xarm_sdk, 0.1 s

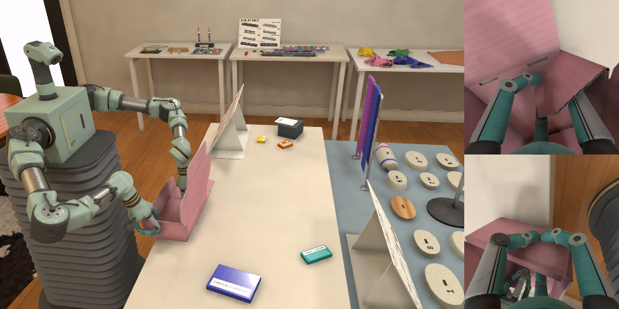R 446 -195 37, 37 11 -92, -80 54 -26, 20, tips 0 -14 142, 9 2 140, -28 14 145. L 536 13 16, 12 -4 -99, 99 9 12, 0, tips 0 5 146, 11 -2 145, -5 -4 145. Base. Camera 896 -1203 942, -13 86 -48, 99 14 -2
right.set_servo_cartesian([445.9, -195.5, 36.9, -164.4, 16.8, -119.5])
right.set_gripper_position(121)
right.move_thumb(0.0, -13.9, 142.2)
right.move_index(9.0, 1.8, 139.6)
right.move_middle(-27.8, 14.0, 144.9)
left.set_servo_cartesian([535.7, 12.8, 16.3, 173.2, 2.7, 95.0])
left.set_gripper_position(0)
left.move_thumb(0.0, 5.2, 146.0)
left.move_index(11.4, -2.1, 144.6)
left.move_middle(-5.5, -3.8, 144.9)
base.move(0.0, 0.0, 0.0)

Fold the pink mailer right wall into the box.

right.set_servo_cartesian([445.4, -198.2, 37.4, -168.4, 24.6, -117.4])
right.set_gripper_position(17)
right.move_thumb(0.0, -4.8, 137.5)
right.move_index(-1.1, -0.8, 134.1)
right.move_middle(-4.3, 2.6, 134.4)
left.set_servo_cartesian([531.6, 14.6, -5.4, 174.2, 2.5, 95.0])
left.move_thumb(0.0, -6.0, 140.0)
left.move_index(-2.9, 2.1, 138.8)
left.move_middle(6.0, 3.2, 137.7)
base.move(0.0, -0.1, 0.0)
